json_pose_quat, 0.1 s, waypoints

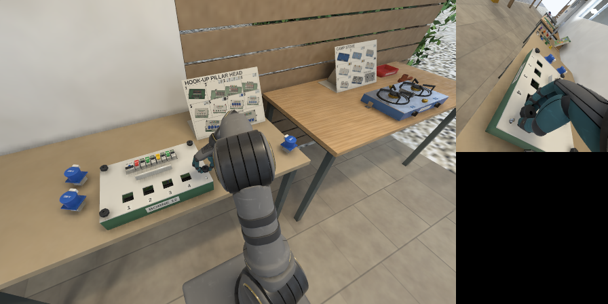R 467 3 121, 1 0 -100, 24 97 1, 19, tips 13 22 104, 18 54 105, 3 55 105. Base. Camera 14 124 665, 64 -30 -70, -43 -90 0
{"arm": {"position": [0.467, 0.003, 0.121], "rotation": [0.004, 0.119, 0.993, 0.003], "gripper": 0.019, "thumb": [0.013, 0.022, 0.104], "index": [0.018, 0.054, 0.105], "middle": [0.003, 0.055, 0.105]}, "base": [0.000, 0.000, 0.000]}

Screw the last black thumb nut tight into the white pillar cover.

{"arm": {"position": [0.468, 0.003, 0.119], "rotation": [0.002, 0.123, 0.992, 0.001], "gripper": 0.005, "thumb": [0.014, 0.038, 0.100], "index": [0.018, 0.044, 0.102], "middle": [0.003, 0.048, 0.103]}, "base": [0.000, 0.000, -0.001]}
